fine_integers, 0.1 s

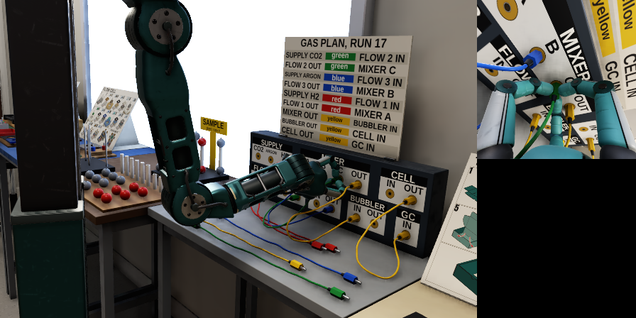R 583 173 136, 93 35 -12, 36 -76 54, 12, tips 0 -15 136, 11 6 135, -13 8 136. Base. Camera -50 -882 456, 31 93 -22, 95 -31 3
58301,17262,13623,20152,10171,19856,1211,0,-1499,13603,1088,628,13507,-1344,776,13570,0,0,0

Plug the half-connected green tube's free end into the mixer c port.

58342,17289,13614,20138,10177,19877,1373,0,-1652,13605,1189,679,13508,-1445,827,13570,-6,0,-3
